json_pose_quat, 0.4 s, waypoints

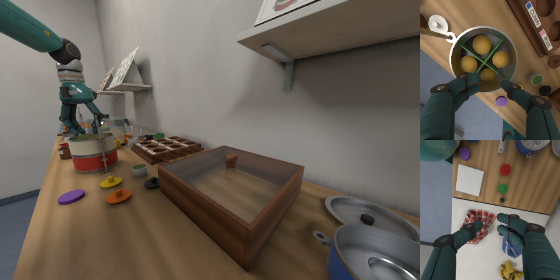R 290 -296 283, -1 0 -100, 97 24 -1, 24, tips 0 -21 145, 12 20 146, -12 20 147. L 199 691 147, 5 -4 -100, 73 -69 6, 37, tips 0 28 146, 12 -26 146, -12 -26 147. Base. Head 46 14. Camera 173 67 230, 68 70 -25, 72 -70 0
{"right": {"position": [0.290, -0.296, 0.283], "rotation": [0.001, -0.615, -0.789, 0.003], "gripper": 0.024, "thumb": [0.000, -0.021, 0.145], "index": [0.012, 0.020, 0.146], "middle": [-0.012, 0.020, 0.147]}, "left": {"position": [0.199, 0.691, 0.147], "rotation": [0.029, 0.918, 0.395, 0.012], "gripper": 0.037, "thumb": [0.000, 0.028, 0.146], "index": [0.012, -0.026, 0.146], "middle": [-0.012, -0.026, 0.147]}, "base": [0.000, 0.000, 0.000], "head": [0.800, 0.249]}

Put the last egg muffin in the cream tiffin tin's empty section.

{"right": {"gripper": 0.023, "index": [0.012, 0.021, 0.147]}, "left": {"position": [0.200, 0.691, 0.229], "rotation": [0.002, 0.917, 0.398, -0.006], "gripper": 0.038, "middle": [-0.012, -0.027, 0.147]}, "head": [0.799, 0.249]}
